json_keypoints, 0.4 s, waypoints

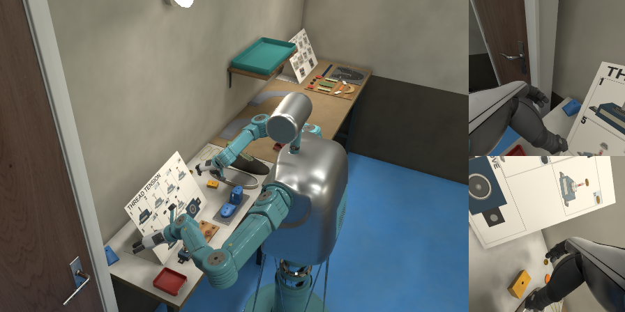R 510 -148 105, 7 -45 -89, 99 15 0, 84, tips 15 -3 125, 21 96 126, 4 96 125. L 504 393 166, 57 -33 -75, -46 -89 4, 78, tips 15 0 124, 21 -93 126, 4 -93 125. Base. Camera -251 1302 1405, 32 -74 -59, -91 -41 2
{"right": {"points": [501.9, -94.1, 212.4, 458.6, -155.6, 105.4, 561.5, -139.9, 105.4], "thumb": [15.2, -2.7, 124.7], "index": [20.8, 96.3, 125.9], "middle": [4.5, 96.4, 125.4]}, "left": {"points": [435.0, 432.6, 256.0, 481.4, 349.2, 168.3, 526.5, 436.5, 164.2], "thumb": [15.3, 0.0, 124.4], "index": [21.2, -93.3, 125.6], "middle": [4.0, -93.4, 125.3]}, "base": [0.0, 0.0, 0.000]}

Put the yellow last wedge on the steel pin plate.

{"right": {"points": [502.1, -97.2, 198.8, 458.8, -158.7, 91.7, 561.9, -142.9, 91.7], "thumb": [15.2, -3.1, 124.9], "index": [20.7, 96.5, 125.9], "middle": [4.5, 96.6, 125.4]}, "left": {"points": [441.5, 470.0, 206.4, 514.1, 392.9, 131.6, 548.3, 485.1, 134.3], "thumb": [15.3, -0.4, 124.5], "index": [21.2, -93.1, 125.5], "middle": [4.1, -93.1, 125.3]}}
